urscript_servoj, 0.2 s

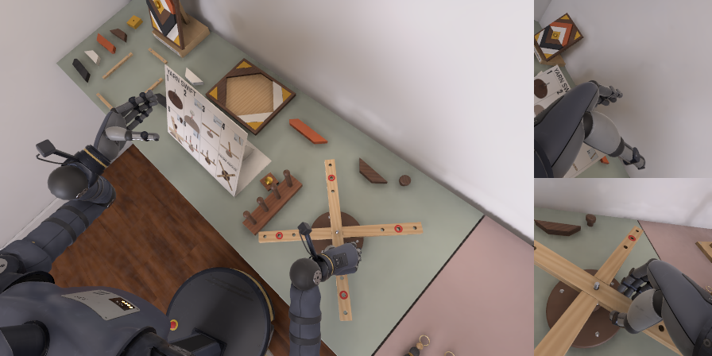R joints -10 44 9 123 15 -86 78, 457 -439 97, 24 13 -96, 50 -87 1, 31, tips 15 21 125, 20 69 126, 3 67 126, -12 65 121, -28 63 109. L joints 51 12 -31 135 6 -91 119, 535 31 491, 59 -80 -9, -80 -60 3, 96, tips 15 12 123, 21 -106 124, 4 -106 125, -13 -107 122, -28 -104 102. Torso joints 703. Base. Camera 320 -431 1014, 28 28 -92, 36 -92 -17
servoj([-0.1682, 0.7635, 0.1628, 2.1494, 0.2630, -1.5015, 1.3583]) # right
rq_move(172) # right
set_thumb([0.015, 0.021, 0.125]) # right
set_index([0.020, 0.069, 0.126]) # right
set_middle([0.003, 0.067, 0.126]) # right
set_ring([-0.012, 0.065, 0.121]) # right
set_little([-0.028, 0.063, 0.109]) # right
servoj([0.8935, 0.2158, -0.5348, 2.3517, 0.1129, -1.5920, 2.0734]) # left
rq_move(0) # left
set_thumb([0.015, 0.012, 0.123]) # left
set_index([0.021, -0.106, 0.124]) # left
set_middle([0.004, -0.106, 0.125]) # left
set_ring([-0.013, -0.107, 0.122]) # left
set_little([-0.028, -0.104, 0.102]) # left
set_torso([0.703])
set_base([0.000, 0.000, 0.0000])

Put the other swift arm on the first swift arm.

servoj([-0.1366, 0.7845, 0.1889, 2.1821, 0.3034, -1.5658, 1.3452]) # right
rq_move(137) # right
set_thumb([0.015, 0.013, 0.125]) # right
set_index([0.020, 0.079, 0.126]) # right
set_middle([0.003, 0.077, 0.126]) # right
set_ring([-0.012, 0.077, 0.121]) # right
set_little([-0.029, 0.078, 0.109]) # right
set_base([0.000, 0.000, 0.0002])
